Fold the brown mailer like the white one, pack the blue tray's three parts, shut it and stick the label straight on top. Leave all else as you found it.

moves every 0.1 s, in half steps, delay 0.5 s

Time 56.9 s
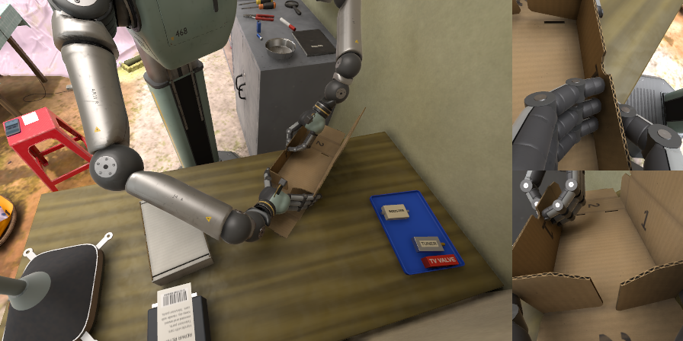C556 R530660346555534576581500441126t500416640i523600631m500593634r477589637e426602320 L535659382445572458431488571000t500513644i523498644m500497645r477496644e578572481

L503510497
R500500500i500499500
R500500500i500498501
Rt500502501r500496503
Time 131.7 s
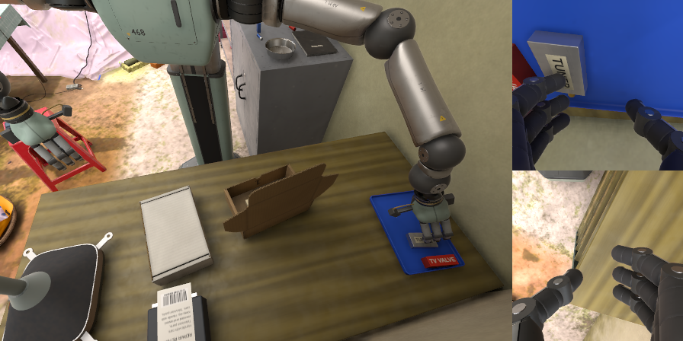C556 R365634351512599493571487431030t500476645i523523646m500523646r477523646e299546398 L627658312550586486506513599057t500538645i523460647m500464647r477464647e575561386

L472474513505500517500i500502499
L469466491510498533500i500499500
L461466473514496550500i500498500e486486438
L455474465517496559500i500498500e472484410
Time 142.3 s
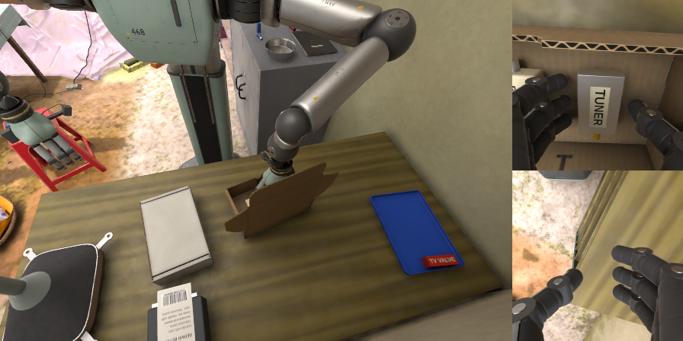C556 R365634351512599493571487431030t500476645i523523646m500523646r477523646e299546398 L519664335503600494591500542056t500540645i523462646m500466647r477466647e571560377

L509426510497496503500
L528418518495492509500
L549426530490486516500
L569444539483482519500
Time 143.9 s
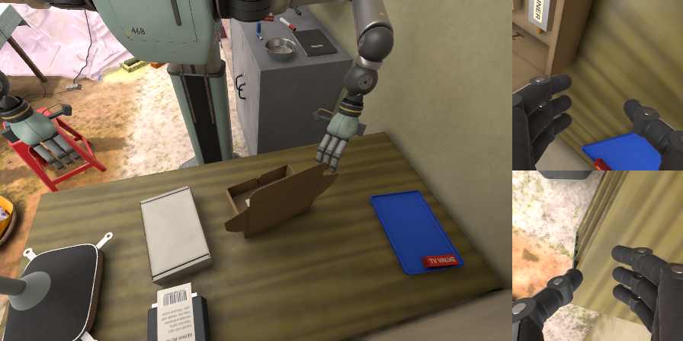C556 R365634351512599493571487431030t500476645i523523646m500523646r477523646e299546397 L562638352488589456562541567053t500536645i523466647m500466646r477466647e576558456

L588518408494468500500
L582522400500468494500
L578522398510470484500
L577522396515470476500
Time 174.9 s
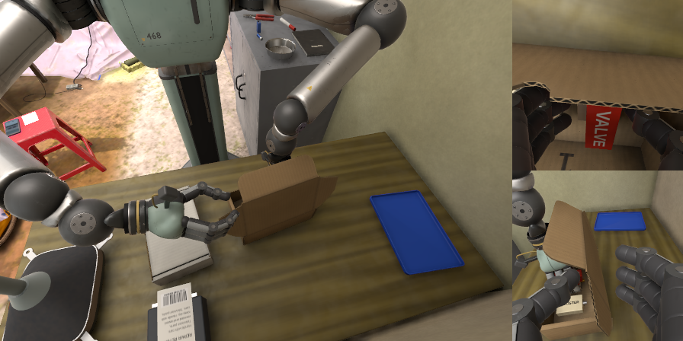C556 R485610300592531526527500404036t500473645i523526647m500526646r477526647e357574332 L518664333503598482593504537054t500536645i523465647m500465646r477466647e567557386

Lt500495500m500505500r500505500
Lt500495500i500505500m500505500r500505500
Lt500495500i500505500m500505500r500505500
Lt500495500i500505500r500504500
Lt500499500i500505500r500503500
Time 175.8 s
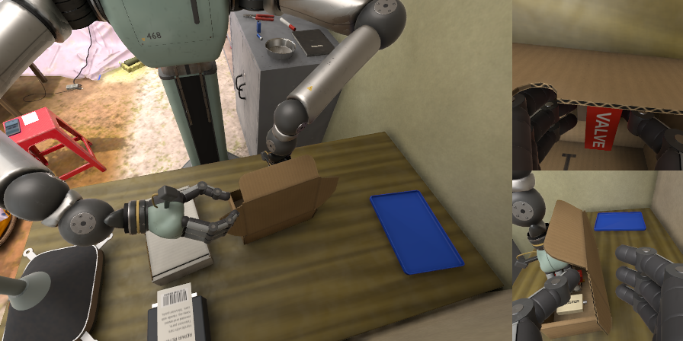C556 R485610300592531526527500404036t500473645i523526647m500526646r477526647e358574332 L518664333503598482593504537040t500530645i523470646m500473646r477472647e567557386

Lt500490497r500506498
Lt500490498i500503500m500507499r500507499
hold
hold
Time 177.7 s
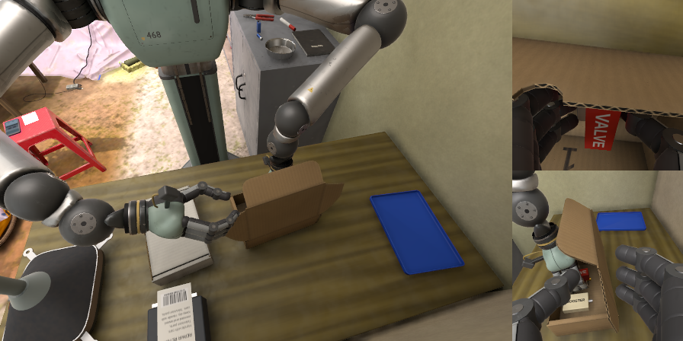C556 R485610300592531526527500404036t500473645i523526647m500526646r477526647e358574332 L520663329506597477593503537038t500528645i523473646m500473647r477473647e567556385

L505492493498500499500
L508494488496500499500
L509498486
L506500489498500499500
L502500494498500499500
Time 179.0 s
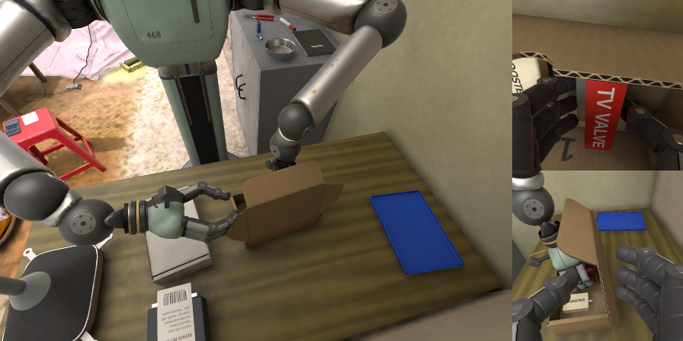C556 R485610300592531526527500404036t500473645i523526647m500526646r477526647e358574332 L522663325506596474593504537038t500528645i523472646m500473647r477473646e567556386

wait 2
Lt500495499i500501500m500504499r500503500
Lt500501500i500501500m500501500r500500501
Li500499500m500499500r500499500
hold
Lt500501500i500498500m500499500r500499499
Li500498500m500498500r500498500
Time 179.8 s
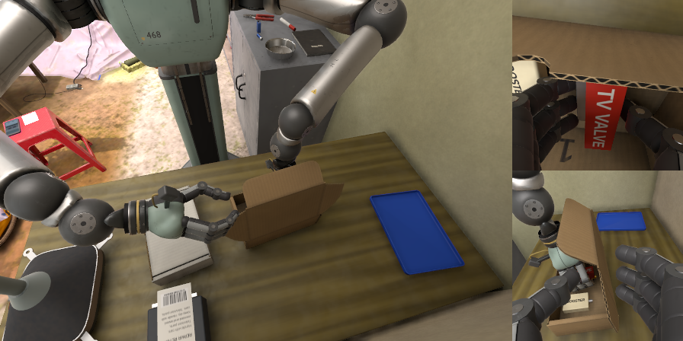C556 R485610300592531526527500404036t500473645i523526647m500526646r477526647e358574332 L522663325506596474593504537038t500528645i523472646m500473647r477473646e567556386

Lt500505500i500494500m500495500r500495500
Lt500505500i500494500m500494500r500495500
Li500496500m500496500r500496500
hold
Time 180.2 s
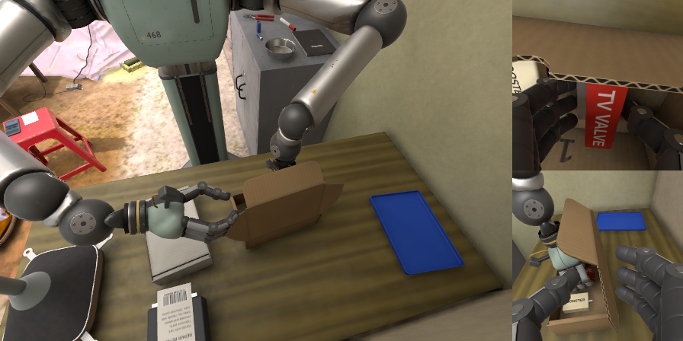C556 R485610300592531526527500404036t500473645i523526647m500526646r477526647e358574332 L522663325506596474593504537041t500530645i523472646m500472647r477472647e567557386

hold
hold
hold
L501500503
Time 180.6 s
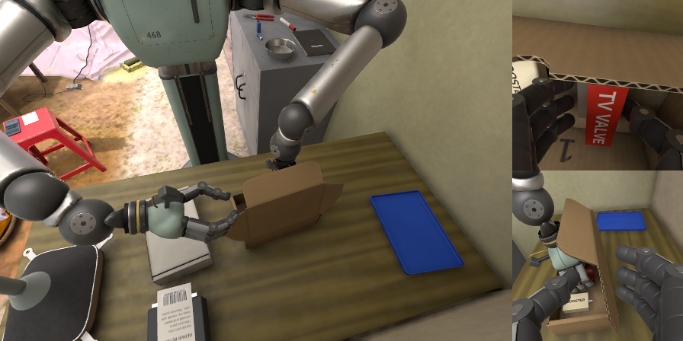C556 R485610300592531526527500404036t500473645i523526647m500526646r477526647e358574332 L522663325507596474593504537048t500533645i523467646m500468647r477468647e567557386

L501498503
L501496503
L501486504
L501472509
L496458511
L492450512
L478456507
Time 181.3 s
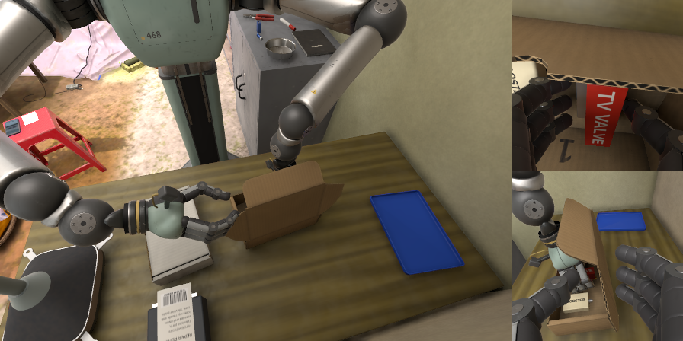C556 R485610300592531526527500404036t500473645i523526647m500526646r477526647e358574332 L523663325507596474593504537051t500535645i523466646m500466647r477467647e567556386

L458470500499502502500e483482481
L441484494499504504500e473488469
L430492488496504505500
L434504488
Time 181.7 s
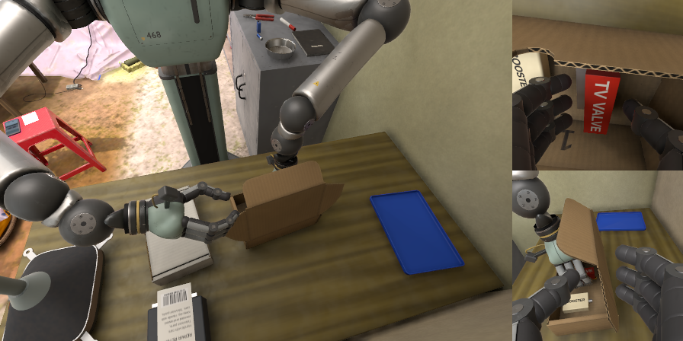C556 R485610300592531526527500404036t500473645i523526647m500526646r477526647e358574332 L523658326506596474593504537051t500535645i523466646m500466647r477467647e568554388

L451518489499502504500
L472530490501502503500
L489538494501502503500
L499538496501502503500
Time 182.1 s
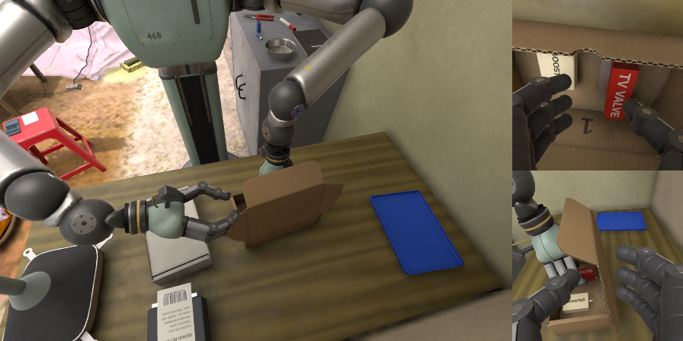C556 R485610300592531526527500404036t500473645i523526647m500526646r477526647e358574332 L515651326505596473593506535051t500535645i523466646m500466647r477467647e566550384

L505532498502500501500
L503522499502500501500
L500516500
L500508500
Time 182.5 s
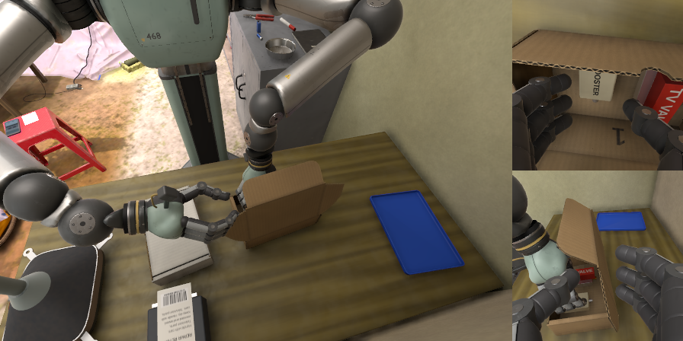C556 R485609300592531526527500404036t500473645i523526647m500526646r477526647e357574332 L504655323502596472594508534051t500535645i523466646m500466647r477467647e559553378

L499502502500500500500
L499498502
hold
hold
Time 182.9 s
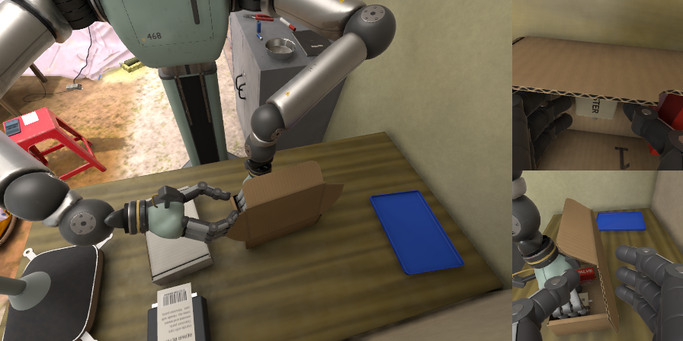C556 R485610300592531526527500404036t500473645i523526647m500526646r477526647e357574332 L504662322501597474594508533051t500535645i523466646m500466647r477467647e559558377

hold
Lt500498500i500501500m500502500r500502500
Lt500495500i500505500m500506500r500505500
Lt500495500i500508500
Lt500494500i500505500m500506500r500505500
Lt500494500i500505500m500506500r500505500
Lt500499499i500500501m500501499r500501500
Lt500495499i500502500m500503499r500501500
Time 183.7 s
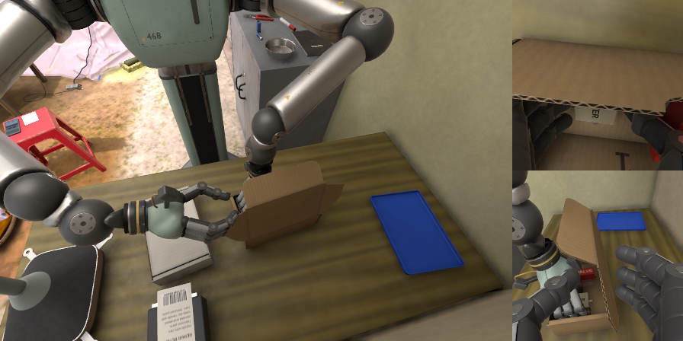C556 R485610300592531526527500404036t500473645i523526647m500526646r477526647e357574332 L504663322501597474594508533051t500535645i523466646m500466647r477467647e558559377

Lt500491498i500504499m500505499r500503499
Lt500488497i500505498m500506498r500505498
Lt500489497r500505499
Lt500489497i500505499m500507499r500505499
Li500506499m500507499
Lr500506499
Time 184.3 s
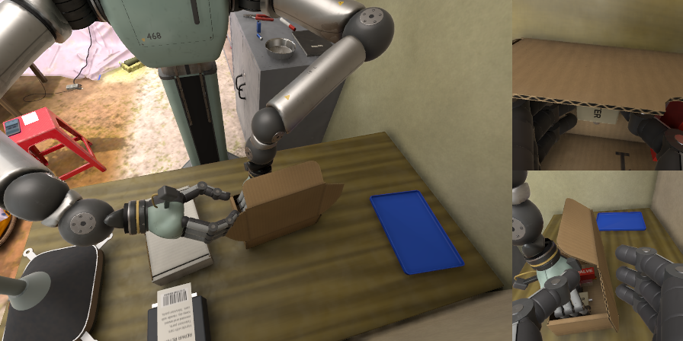C556 R485610300592531526527500404036t500473645i523526647m500526646r477526647e357574332 L504663322501597474594508533041t500531645i523472647m500472647r477472647e558559377

L499494502
L499492502
L501492496
L505492493498500499500e497492497
L507494487496500499500
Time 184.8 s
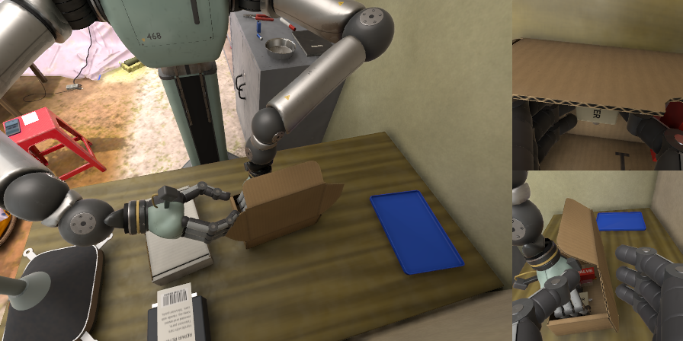C556 R485610300592531526527500404036t500473645i523526647m500526646r477526647e357574332 L504663322501597474594508533041t500530645i523472646m500472647r477472646e558559377

L508496484496500499500
L507500487496500499500
L503502492
L501504498
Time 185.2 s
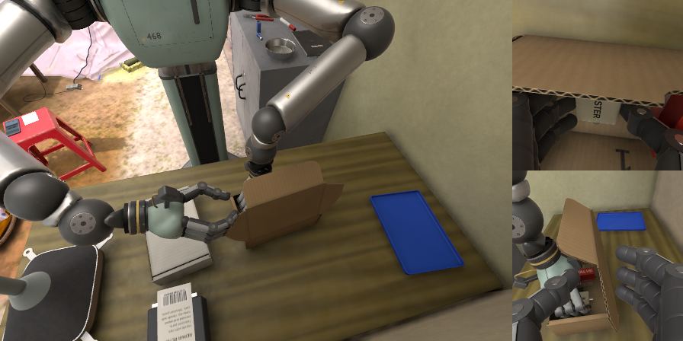C556 R485609300592531526527500404036t500473645i523526647m500526646r477526647e357574332 L504662321501597474594508533041t500530645i523472646m500472647r477472646e558558377

L500502500
hold
hold
hold
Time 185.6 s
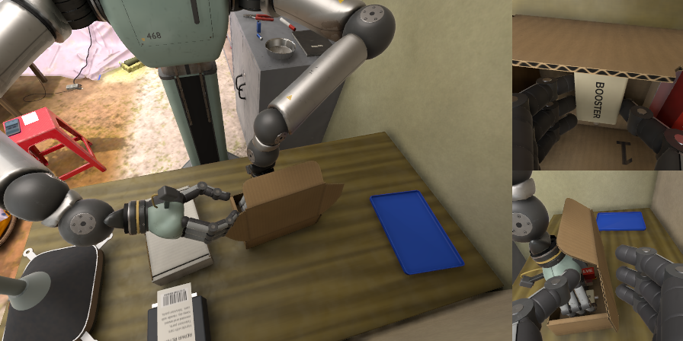C556 R485610300592531526527500404036t500473645i523526647m500526646r477526647e357574332 L506662318501596472594508533041t500530645i523472646m500472647r477472646e558557377

Lt500495499i500503500m500503500r500503500
Lt500499500i500501500m500501500r500501500
Lt500501500i500499500m500499500r500499500
hold
Lt500501500i500499500m500499500r500499500
Li500499500m500499500r500498500
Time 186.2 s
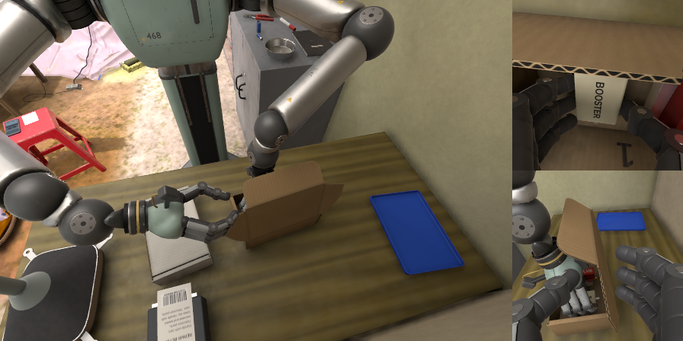C556 R485610300592531526527500404036t500473645i523526647m500526646r477526647e357574332 L506663318502596471594508533041t500530645i523472646m500472647r477472646e558558376

Lt500503500i500497500m500497500r500497500
hold
L499500502m500497500
hold
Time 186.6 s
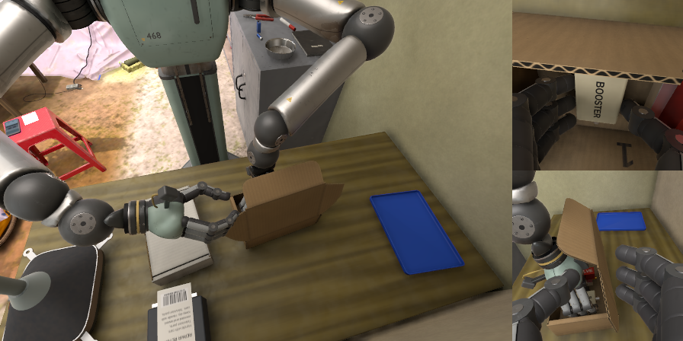C556 R485610300592531526527500404036t500473645i523526647m500526646r477526647e357574332 L506663318502596471594508533044t500532645i523471647m500470647r477471647e558558376

Li500499500r500499500
hold
hold
L499496504
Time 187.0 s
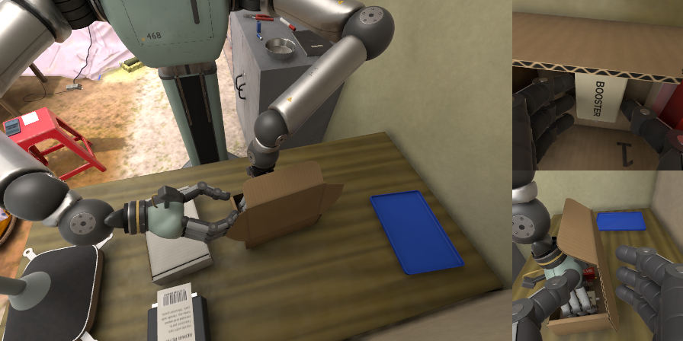C556 R485610300592531526527500404036t500473645i523526647m500526646r477526647e357574332 L506663318502596471594508533048t500534645i523468647m500468647r477468647e558558376

L498486506498500499500
L497474509496500499500
L496458518492500497500
L495442526489500496500
L503432535483494500500e527466526
L518428546482486509500e550470556
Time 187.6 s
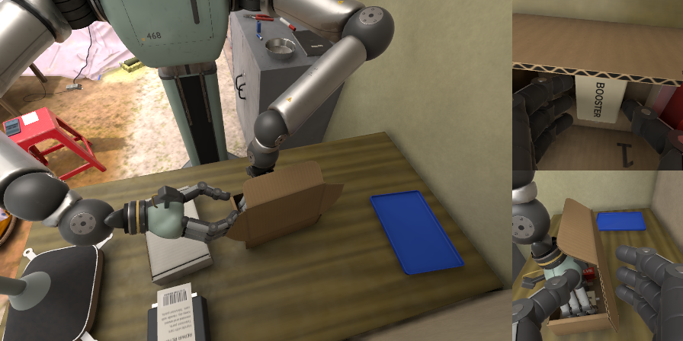C556 R485610300592531526527500404036t500473645i523526647m500526646r477526647e357574332 L506663318502596471594508533050t500535645i523467647m500467647r477467647e558558376

L542438551483474524500e574476592
L565454550488462540500e594494641
L578468549494456553500e593518675
L587474548500452559500
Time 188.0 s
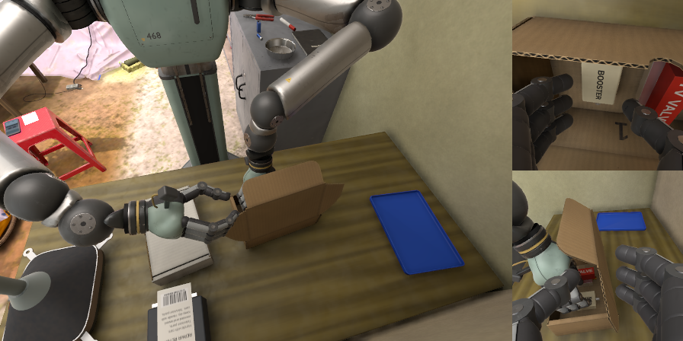C556 R485609300592531526527500404036t500473645i523526647m500526646r477526647e357574332 L505650323503593463594510534050t500535645i523467647m500467647r477467647e562552381

L593476543501452562500
L600482535506452566500
L607482527512452568500
R496500501500502500500 L612486514518452570500
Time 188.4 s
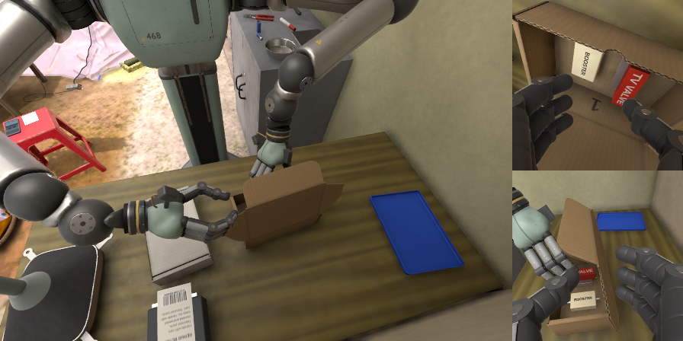C556 R485610300592531526527500404036t500473645i523526647m500526646r477526647e357574332 L515641332493589454580532551050t500535645i523467647m500467647r477467647e575549399

R494502500499504502500 L613490504522454571500
R494504500499506502500 L608490494527458573500
R494504500499508502500 L595488484532462573500
R491506501499508502500 L565480461536464572500
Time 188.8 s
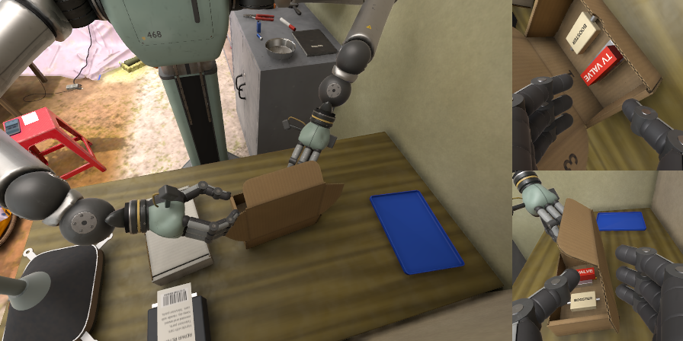C556 R485609301592531526527500404036t500473645i523526647m500526646r477526647e358574332 L536636340469581450533558574050t500535645i523467647m500467647r477467647e587556439

R489504500499508502500 L528472438536468566500
R491502501499508502500 L504470434532476554500
R493500502499506502500 L493478449525484538500e497506435
L493486472512492519500e499500461
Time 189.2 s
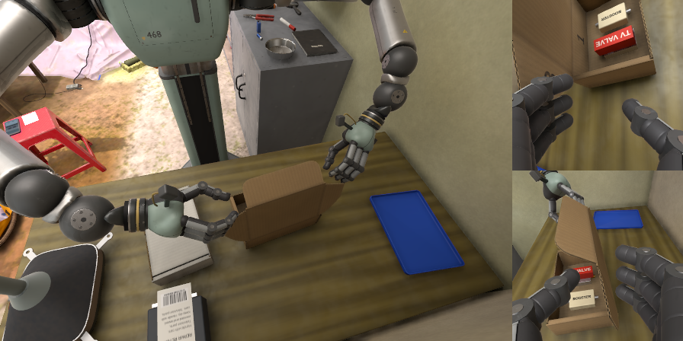C556 R485610300592532523524500403036t500473645i523526647m500526646r477526647e356574333 L560633340446567449476546586050t500535645i523467647m500467647r477467647e586558451

R497498503 L496492492
L499496502499500502500
L497498503
hold
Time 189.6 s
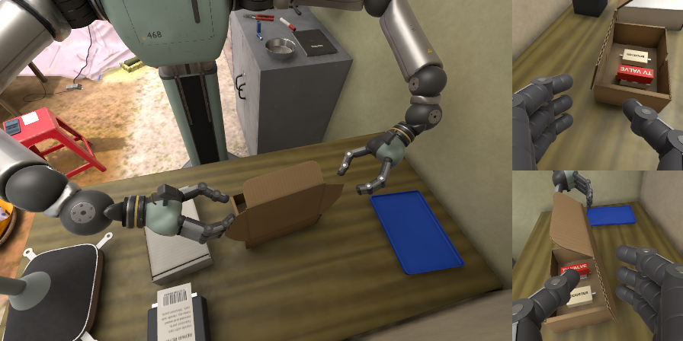C556 R484612300593534517518500402036t500473645i523526647m500526646r477526647e353575334 L566628328429551451446506584050t500535645i523467647m500467647r477467647e587559436

hold
hold
hold
L497496501
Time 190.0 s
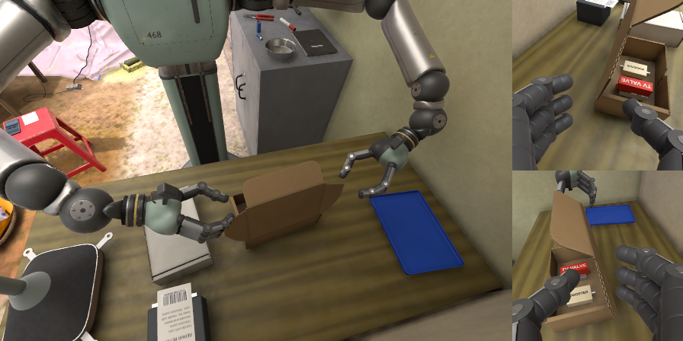C556 R483612300593534516518500402036t500473645i523526647m500526646r477526647e353575334 L566627326427548451444500583050t500535645i523467647m500467647r477467647e586559432

L496496501
hold
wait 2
R502510501499502504500t500503500i500497500m500498501r500496500 L485498499t500496500i500503500m500504500r500503500
R506524500499506508500t500505500i500495500m500496501r500494500 L472498494t500495500i500505500m500506500r500505500
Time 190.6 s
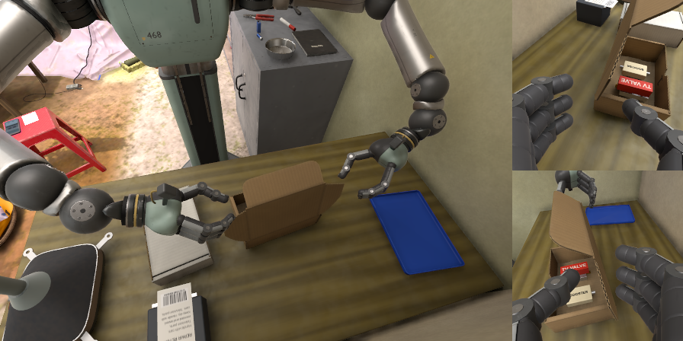C556 R483612300593534517518500402036t500473645i523526647m500526646r477526647e353575334 L565627326427548451444500583050t500535645i523467647m500467647r477467647e586559432

R509536499498508512500t500505500i500495500m500496500r500494500 L463498489t500494500i500505500r500505500
R510540497497508514500t500505500i500495500m500494500r500494500 L460498488t500494500i500505500m500506500r500505500
R510540497497508514500t500505500i500495500m500494500r500494500 L457498489t500494500i500505500m500506500r500505500
R509538499498508512500t500505500i500495500m500495500r500494500 L459498490t500494500i500505500m500506500r500505500
R504528499499506508500t500505500i500495500m500494500r500494500 L470498494t500494500i500505500m500506500r500505500
